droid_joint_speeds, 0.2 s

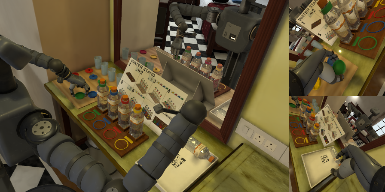R joints 97 87 -64 87 109 -92 -28, 442 -501 312, 0 0 -100, 82 57 0, 24, tips 15 20 124, 15 74 126, 6 44 74, -10 40 66, -22 39 60. L joints 82 68 -95 131 55 -53 42, 449 195 64, 0 0 -100, -86 50 0, 50, tips 15 -14 124, 24 -79 125, 6 -79 125, -10 -41 58, -22 -41 53. Torso joints 643. Base. Camera -126 -820 966, 59 53 -62, 71 -70 7

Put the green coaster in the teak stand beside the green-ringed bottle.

[0.00, -0.01, 0.00, -0.01, 0.00, 0.00, 0.00, 0.75, 0.000, 0.000, 0.000, 0.000, 0.000, 0.000, 0.000, 0.000, 0.000, 0.000, 0.000, 0.000, 0.000, 0.000, 0.000, -0.12, -0.36, 0.05, 0.42, -0.38, -0.35, 0.49, 0.64, 0.000, 0.000, 0.000, 0.000, 0.000, 0.000, 0.000, 0.000, 0.000, 0.000, -0.004, -0.007, -0.002, -0.004, -0.009, -0.002, 0.000, 0.000, 0.00]
